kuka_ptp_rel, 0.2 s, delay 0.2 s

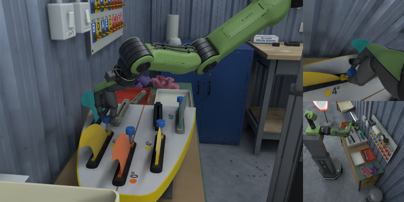R joints 27 42 72 -102 84, 469 -583 158, 0 -1 -100, -25 -97 1, 10, tips 13 29 125, 17 65 126, 6 44 70, -10 42 62. Torso joints 778. Base. Camera 1029 -139 485, -82 -44 -36, -48 88 1

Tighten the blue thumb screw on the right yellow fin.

PTP_REL {A1 -0.04, A2 0.02, A3 0.07, A4 -0.04, A5 0.02}
GRIP(16.4)
SET_thumb({thumb_x -0.1, thumb_y -5.5, thumb_z 0.1})
SET_index({index_x -0.9, index_y 4.6, index_z 0.1})
